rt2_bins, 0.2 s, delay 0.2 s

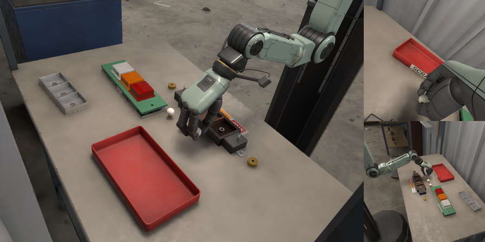R 561 -96 57, -1 0 -100, 97 -25 -1, 14, tips 19 39 149, 31 71 150, 8 73 150, -14 52 68. Base. Camera 1071 214 597, -61 -44 -65, -65 75 10

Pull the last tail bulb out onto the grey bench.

0 128 128 123 128 128 128 255 128 128 128 128 128 128 128 128 128 128 128 129 128 128 128
